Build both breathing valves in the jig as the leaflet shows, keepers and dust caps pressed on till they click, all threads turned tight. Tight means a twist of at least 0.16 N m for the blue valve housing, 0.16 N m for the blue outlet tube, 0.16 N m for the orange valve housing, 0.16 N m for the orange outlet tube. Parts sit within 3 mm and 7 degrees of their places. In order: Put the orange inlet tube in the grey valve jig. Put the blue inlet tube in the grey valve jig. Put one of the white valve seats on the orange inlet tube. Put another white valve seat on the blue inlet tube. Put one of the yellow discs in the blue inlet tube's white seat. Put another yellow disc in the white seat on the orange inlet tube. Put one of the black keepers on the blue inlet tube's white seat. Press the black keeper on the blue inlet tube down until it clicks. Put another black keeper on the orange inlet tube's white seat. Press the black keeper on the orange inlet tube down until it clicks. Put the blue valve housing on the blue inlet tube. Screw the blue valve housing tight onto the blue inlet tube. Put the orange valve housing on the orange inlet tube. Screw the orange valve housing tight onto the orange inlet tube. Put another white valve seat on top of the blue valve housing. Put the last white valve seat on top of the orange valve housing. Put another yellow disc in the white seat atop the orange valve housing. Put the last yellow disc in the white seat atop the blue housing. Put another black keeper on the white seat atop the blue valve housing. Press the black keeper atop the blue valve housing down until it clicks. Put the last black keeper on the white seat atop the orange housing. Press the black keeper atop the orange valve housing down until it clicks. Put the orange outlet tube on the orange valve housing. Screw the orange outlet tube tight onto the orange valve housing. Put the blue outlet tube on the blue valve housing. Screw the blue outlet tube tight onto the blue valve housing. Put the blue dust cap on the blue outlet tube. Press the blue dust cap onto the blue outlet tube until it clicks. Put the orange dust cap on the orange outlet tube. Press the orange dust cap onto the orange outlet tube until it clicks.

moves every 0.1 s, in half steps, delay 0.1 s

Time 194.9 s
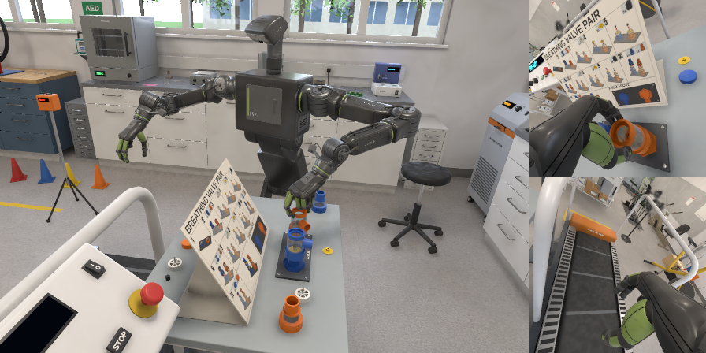C525 R376630562502600498438499422063t515507624i524586626m506586625r490541566l478539559e388601656 L528641485501600501596499529042t516482624i524425625m506426625r490459558l479460553e615579527

L498498504498586501500e468510464
L498498504501592502500r499499499l500499499
L500498503501600502500
L498498504501608502500
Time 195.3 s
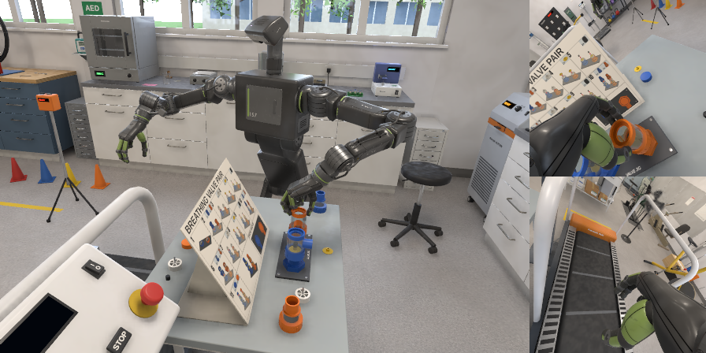C525 R376630562502600498438499422063t515507624i524586626m506586625r490541566l478539559e388602656 L527641486500600500594500465042t515482624i524425625m506426625r490458557l478459551e605583518

L498498504500610500500
L499498506500610500500e413512447
L501500504500610500500
L501498504499592498500t499489498i500505499m500505499r500499500
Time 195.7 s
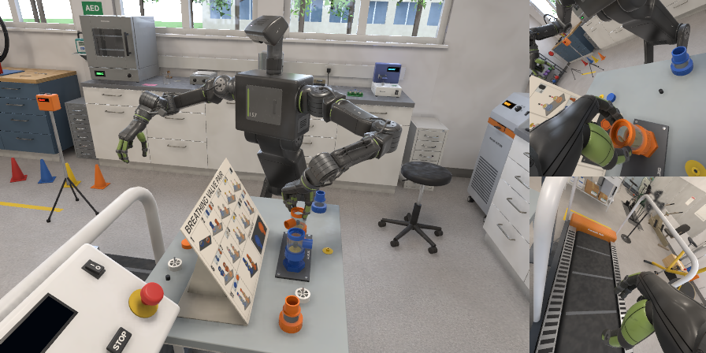C525 R376630562502600498438500422063t515507624i524586626m506586625r490541566l478539559e388601656 L527641486499600500538501407042t515482624i524425625m506426625r490458556l478458551e588586507

L503498503500550497500t500498500i500501500m500501500r500499500
L504498502500516497500t500502500i500498500m500498500r500501500
Lt500504500i500496500m500496500r500501500
Lt500506500i500494500m500493500r500501501l500501501
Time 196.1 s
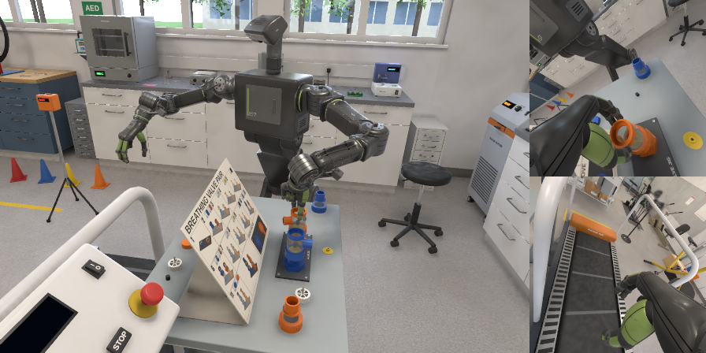C525 R376630562502600498438500422063t515507624i524586626m506586625r490541566l478539559e388601656 L527641487500600501506501400046t516485624i524423625m506424625r490458556l478458551e583586505

Lm500494500r500501504
Lt500502500l501502505
Lr500501507l501501504
Ll501502504
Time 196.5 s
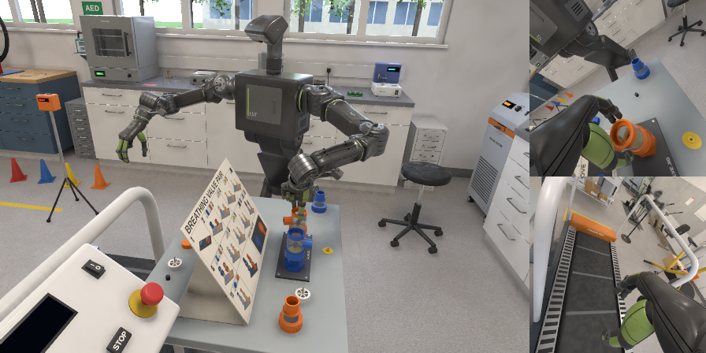C525 R376630562502600498438500422063t515507624i524586626m506586625r490541566l478539559e388601656 L527641486501600500506500400056t515489624i524418625m506418625r490459560l478460554e583586505

Lr500500504l500500504
L501498502498484501500r500500502
L501498502498444501500r500500502l500500502e538494515
L503498500500408500500
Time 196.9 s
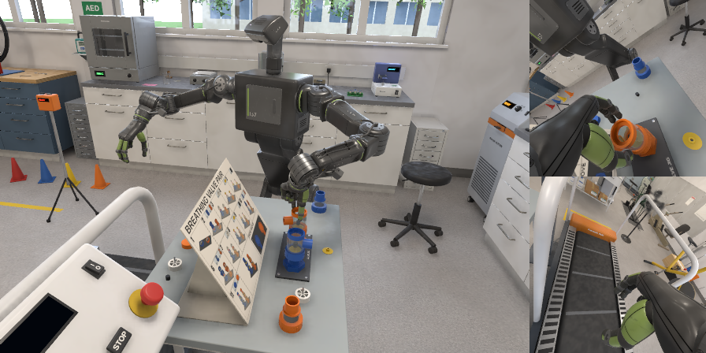C525 R376630562502600498438500422063t515507624i524586626m506586625r490541566l478539559e388601656 L527641486500600500516500401056t515489624i524418625m506418625r490460565l478461559e587586507

L503498500500396500500l501500501
L503498500498394501500
L503496500498394501500
L502496499498394501500
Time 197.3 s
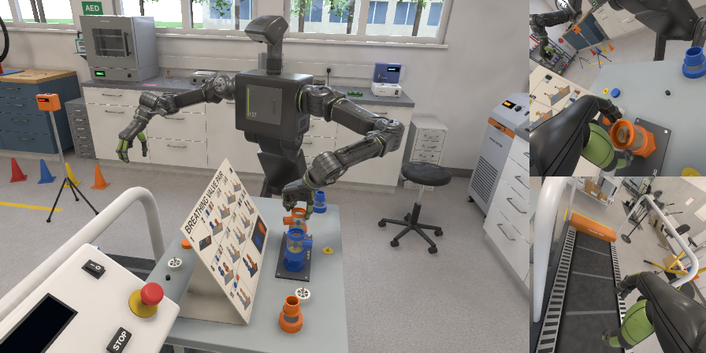C525 R376629562502600498438499422063t515507624i524586626m506586625r490541566l478539559e388601656 L527641486501600500580499441056t515489624i524418625m506418625r490460566l479461560e604584517

L503498500498398501500
L501498502498406501500
L501498502500416500500
L503498503500426500500
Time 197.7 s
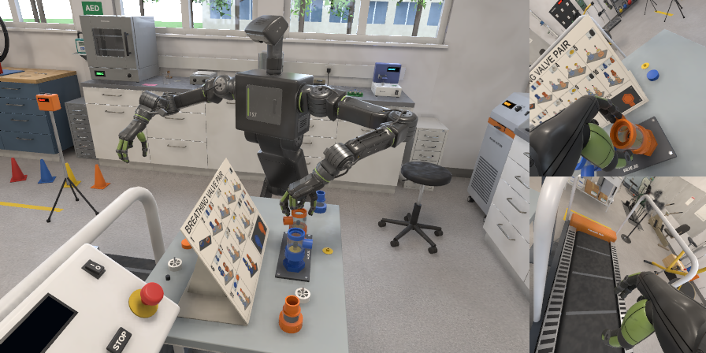C525 R376630562502600498438499422063t515507624i524586626m506586625r490541566l478539559e388601656 L528641486501600500600499510056t515489624i524418625m506418625r490460566l479461560e614580527

L503498503500430500500
L501498502500430500500
L501498502500430500500
L501498502499428498500
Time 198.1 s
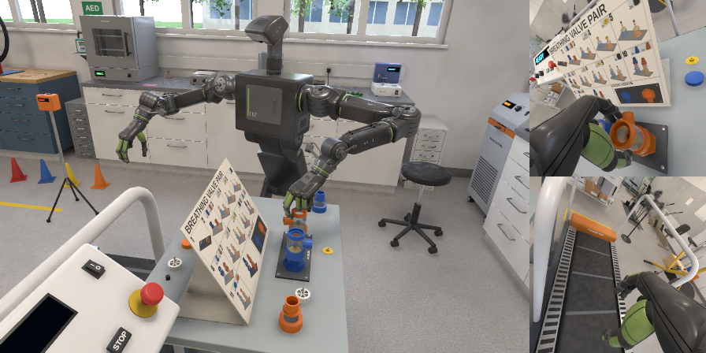C525 R376630562502600498438500422063t515507624i524586626m506586625r490541566l478539559e388601656 L528641486501600501581499559056t515489624i524418625m506418625r490460566l479461560e616579529

L501498502497420500500e481508477
L501496502497414500500t500497500i500502500m500502500
L502496499497406500500t500496500
L503498500499400498500t500499500i500501500m500501500
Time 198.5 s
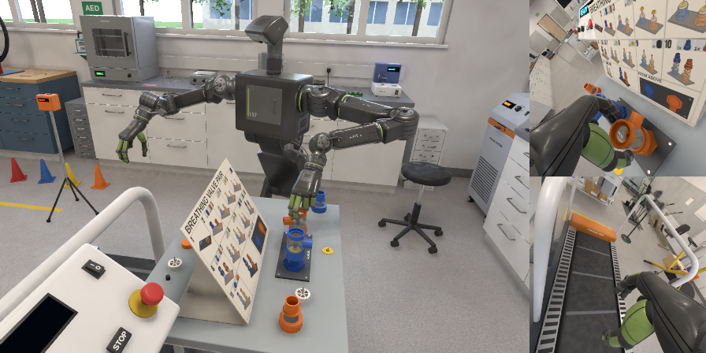C525 R376630562502600498438499422063t515507624i524586626m506586625r490541566l478539559e388602656 L528641486500600500532499595054t515488624i524419625m506418625r490460566l479461560e610582522

L501498502499426498500t500496500i500502500m500502500r500500499
L501498502499468498500t499500500i500501500r500500499
Lt500495500i500503500m500503500
Lt500501500i500501500m500501500r500500501
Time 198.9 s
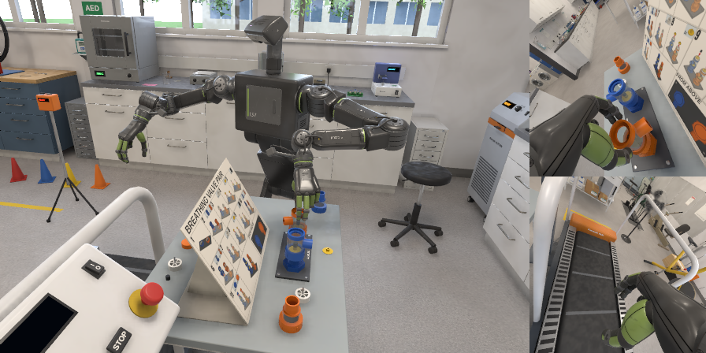C525 R376630562502600498438500422063t515507624i524586626m506586625r490541566l478539559e388601656 L528641486500600500490500600050t515485624i524420625m506421625r490460566l479461560e603585516

hold
Li500499500m500499500
hold
hold
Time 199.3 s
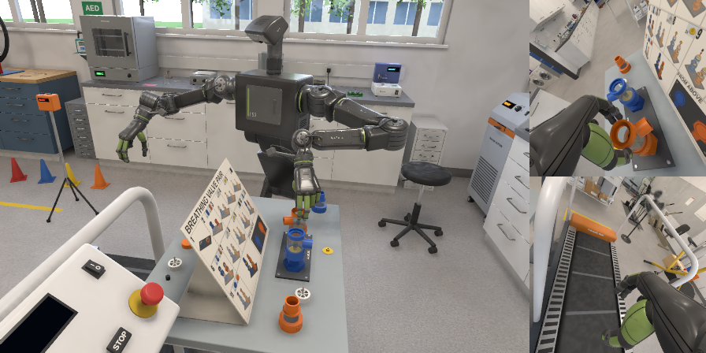C525 R376630562502600498438499422063t515507624i524586626m506586625r490541566l478539559e388601656 L528641486500600500491500600050t515486624i524421625m506421625r490460567l479461560e603585516

L501500502t500495500i500505500m500505500r500500499
L501500502500498500500
Lt500495500i500505500m500505500
L501498502501506502500t500499500i500501500m500501500
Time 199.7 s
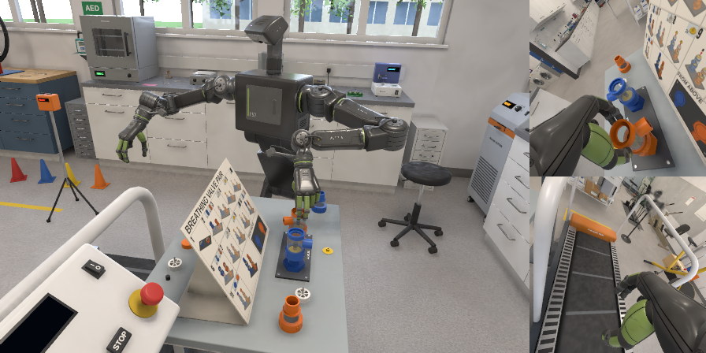C525 R376630562502600498438499422063t515507624i524586626m506586625r490541566l478539559e388601656 L528641486500600500490500599045t515484624i524424625m506425626r490460566l479461560e603586516

L500500500501544502500t500493499i499503499m500503499l500500499
L500500500501584502500t501486498i499506499m500506498r500500497l500500497
L501498502501596502500t501481497i499508499m500508498
L501498502501592502500r500500497l501500497
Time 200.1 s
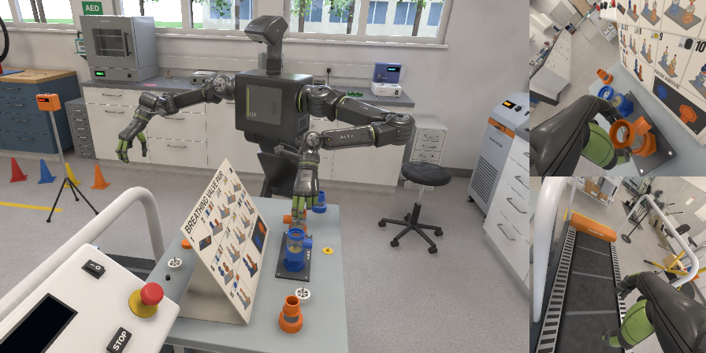C525 R376630562502600498438499422063t515507624i524586626m506586625r490541566l478539559e388601656 L528641486501600501539499592043t516483624i524425625m506425625r490460564l479461557e612581524

L500498500500584503500t500482497i499510499m500509498r500500497l501499498
L500498500500576503500l501499498
L500498500500572503500r500500497l500500498
L500498500500570503500
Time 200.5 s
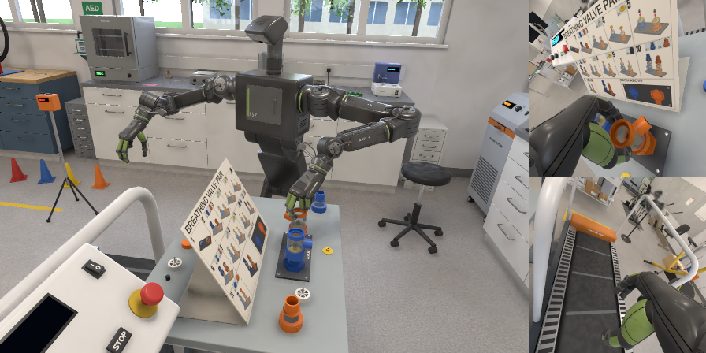C525 R376630562502600498438500422063t515507624i524586626m506586625r490541566l478539559e388602656 L528641486501600501583499555042t516483624i524425626m506426625r490460561l479460555e616579529

L500498500498570501500i499509498m500508498r500499497l500500498
L498498501500572500500
L498498501500578500500e476506471
L500498503501588502500r500499498l500499498
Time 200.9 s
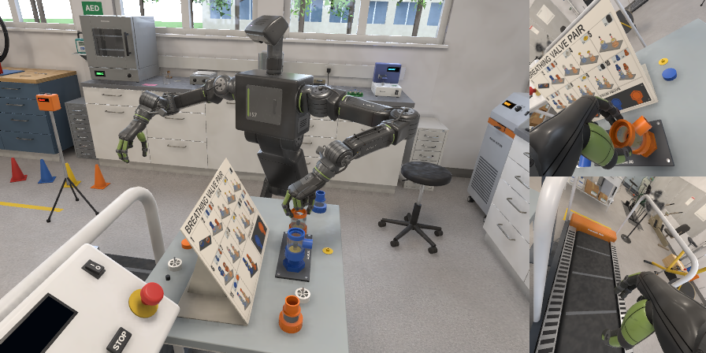C525 R376630562502600498438499422063t515507624i524586626m506586625r490541566l478539559e388602656 L528641486501600500600499504042t516483624i524425625m506426625r490459558l479460553e613580525

L498498504501596502500
L498498504501602502500
L498498504500606500500r499499499l500499499
L499498506500608500500e419512445
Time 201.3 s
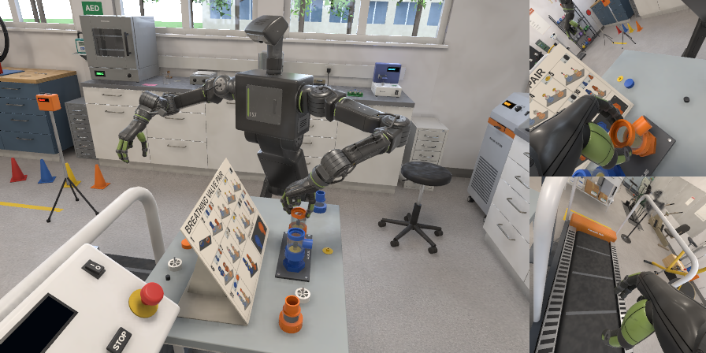C525 R376630562502600498438500422063t515507624i524586626m506586625r490541566l478539559e388601656 L527641486500600500576500435042t516483624i524425625m506426625r490459556l478459551e600584514

L499500506500606500500
L501500504500606500500
L501498504500586500500t500490499i500505500m500504499
L503498503502546499500t500499500i500501500m500501500
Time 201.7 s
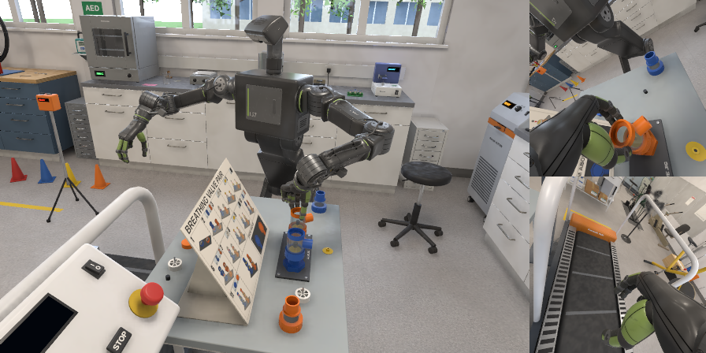C525 R376630562502600498438500422063t515507624i524586626m506586625r490541566l478539559e388601656 L527641486499600500512500401043t516483624i524425625m506426625r490458556l478458551e585586506

Lt500502500i500498500m500498500
L503498503499502498500t499504500i500496500m500496500
Lt499506500i500493500m500492500r500501502l500501501
Lt499505500i500495500r500501504l500502504
